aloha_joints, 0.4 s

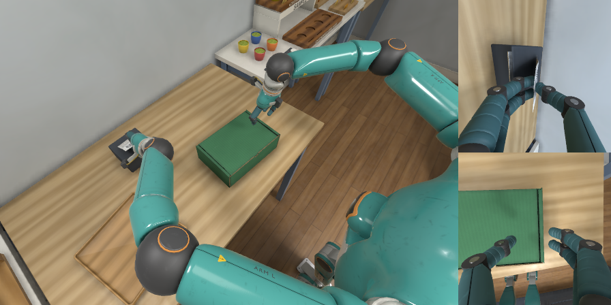R joints 107 46 -76 84 -95 88 -30, 582 -102 962, 19 -7 -98, 2 -100 7, 52, tips 0 -39 145, 12 30 147, -12 31 147. L joints 109 57 -108 70 -128 32 79, 788 296 953, 81 8 -59, 58 7 81, 0, tips 0 8 145, 12 -5 145, -12 -5 146. Torso joints 443. Base. Camera 240 357 1564, 42 -37 -83, -67 -74 -1
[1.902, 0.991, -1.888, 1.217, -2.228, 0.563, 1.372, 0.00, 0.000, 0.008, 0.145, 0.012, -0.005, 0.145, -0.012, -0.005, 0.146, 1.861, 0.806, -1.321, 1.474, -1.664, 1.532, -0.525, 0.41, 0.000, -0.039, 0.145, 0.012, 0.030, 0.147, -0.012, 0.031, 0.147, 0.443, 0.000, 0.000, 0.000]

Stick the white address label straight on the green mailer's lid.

[2.028, 1.014, -1.916, 1.260, -2.090, 0.617, 1.278, 0.00, 0.000, -0.004, 0.138, 0.012, 0.001, 0.142, -0.012, 0.005, 0.142, 1.896, 0.760, -1.322, 1.284, -1.674, 1.532, -0.671, 0.24, 0.000, -0.024, 0.145, 0.012, 0.021, 0.146, -0.012, 0.021, 0.146, 0.443, 0.000, 0.000, 0.000]
